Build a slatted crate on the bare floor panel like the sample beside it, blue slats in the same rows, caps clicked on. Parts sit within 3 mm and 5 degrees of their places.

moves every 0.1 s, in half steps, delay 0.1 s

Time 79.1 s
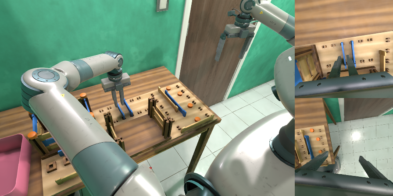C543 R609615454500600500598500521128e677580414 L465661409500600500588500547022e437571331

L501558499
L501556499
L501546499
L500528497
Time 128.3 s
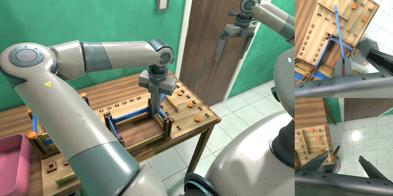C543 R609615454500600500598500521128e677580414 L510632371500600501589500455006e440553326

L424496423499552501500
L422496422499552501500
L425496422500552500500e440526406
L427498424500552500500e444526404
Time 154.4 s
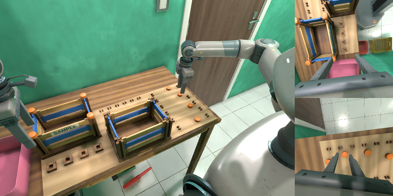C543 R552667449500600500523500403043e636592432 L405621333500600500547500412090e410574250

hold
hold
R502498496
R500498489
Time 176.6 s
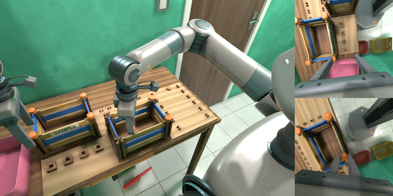C543 R485633348501600500497500400027e549565407 L405622333500600500547500412090e410574250

R446516465
R470514482
hold
hold
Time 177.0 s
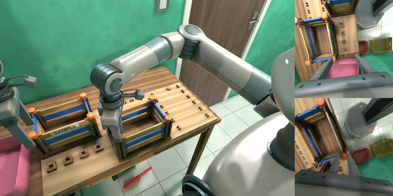C543 R476636342501600501497501400027e540567398 L405621333500600500547500412090e410574250

R501500499
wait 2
R504502502
R506504503
R506508503
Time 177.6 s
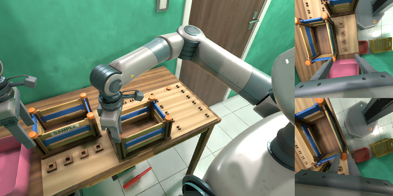C543 R476636342500600500497500400027e539567398 L405621333500600500547500412090e410574250

R506512503
R504518502
R503522500
R503522500
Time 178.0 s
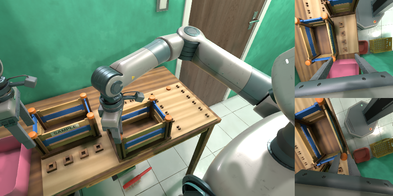C543 R476638343500600501497501400027e539568399 L405621333500600500547500412090e410574250

R504522499
R503522500
R503524500
hold
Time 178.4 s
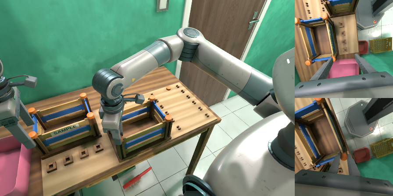C543 R476640343500600500497500400027e539570399 L405621333500600500547500412090e410574250

hold
R503524500
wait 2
R504512499499500499515
R504502499
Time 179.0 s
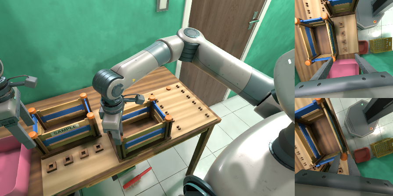C543 R476640343500600501497501400027e539570399 L405621333500600500547500412090e410574251

R503492500
R504484502
R506466503
R508448509501502501500
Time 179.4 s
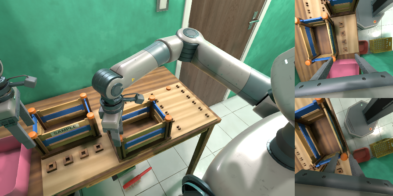C543 R476640343500600500497500400042e539570399 L405622333500600500547500412090e410574251

R517438528501508501500
R528440551500514500500
R542458581500520500500
R554478605500526500500
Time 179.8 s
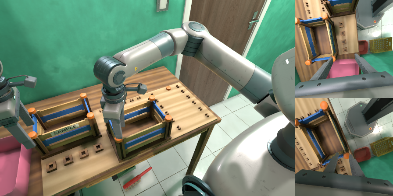C543 R478631347500600500493500400042e543565401 L405621333500600500547500412090e410574250

R562494623500530500500
R564504631500532500500
R567508634500534500500
R567508634500534500500
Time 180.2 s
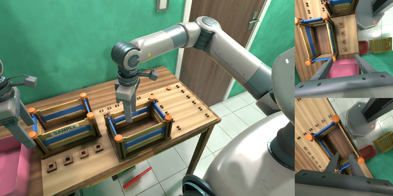C543 R487630366499600500477500403042e556564412 L405621333500600500547500412090e410574250

R567508634501534499500
R568508636501534499500
R568510636501534499500
R567510634500534500500
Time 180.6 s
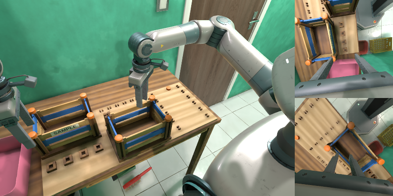C543 R498632387500600500460500408042e573566422 L405621333500600500547500412090e410574250

R567510634500534500500
R567512634500534500500e592514532
R567520631501534499500
R564532628501532499500
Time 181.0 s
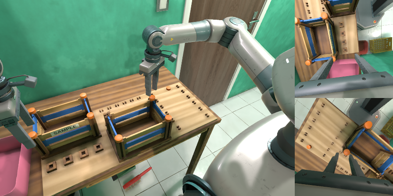C543 R508634408500600500444500417042e589569428 L405621333500600500547500412090e410574250

R562548623501530499500
R559562620500530500500
R559572617501530501500
R559576614501530501500
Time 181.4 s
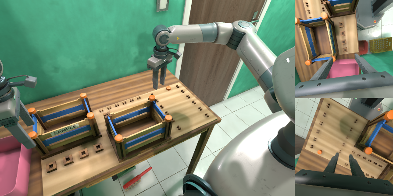C543 R518641427500600499431500428042e601574432 L405621333500600500547500412090e410574250

R559578614503528500500
R558578613503528500500
R558580613501528499500
R555578610500528500500
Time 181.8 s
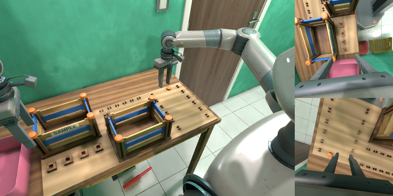C543 R527653444500600500420500440042e610581433 L405621333500600500547500412090e410574250

R547570595500524500500
R539558578501520501500
R528540553503514500500e506516500
R517524530 Le501494504
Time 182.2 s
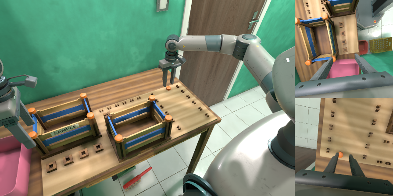C543 R534664459500600499413500450042e615588434 L405621333500600500547500412090e410574250

R509510513
hold
hold
R503500500
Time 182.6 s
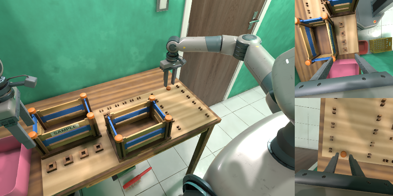C543 R536667461500600500412500452042e616589434 L405621333500600500547500412090e410573250

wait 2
R503514500
R501530501
R503544503
R501546501
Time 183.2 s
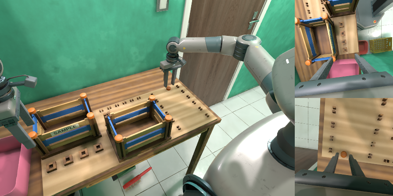C543 R536668462500600500412500452042e616589434 L405621333500600500547500412090e410573250

R503534500
R501520499
hold
R501502499
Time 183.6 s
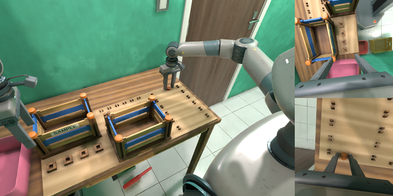C543 R536675462500600500412500452042e615593434 L405621333500600500547500412090e410573250

hold
R501500499500500500460
R503498500500500500460
R503498500500500500465
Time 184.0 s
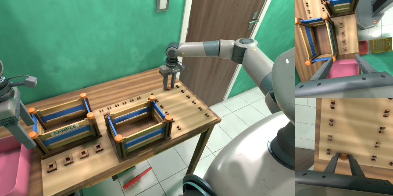C543 R536675462500600500412500452035e615593434 L405621333500600500547500412090e410573250

hold
R501496499
R500494494
R491486484
R476474468
